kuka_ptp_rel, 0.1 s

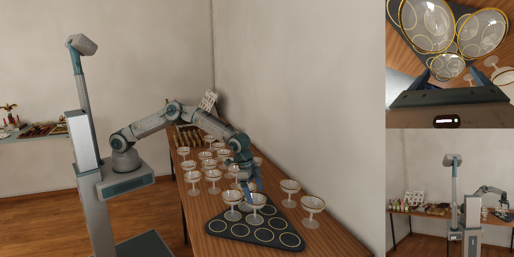R joints 49 59 -31 56 32 54 -12, 394 -663 135, 13 -28 -95, 91 41 1, 100. Torso joints 509. Base. Camera -259 -1317 729, 48 82 -31, 85 -52 -6

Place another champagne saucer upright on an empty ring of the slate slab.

PTP_REL {A1 -1.94, A2 -1.83, A3 0.07, A4 2.76, A5 -0.46, A6 -0.89, A7 -0.27}
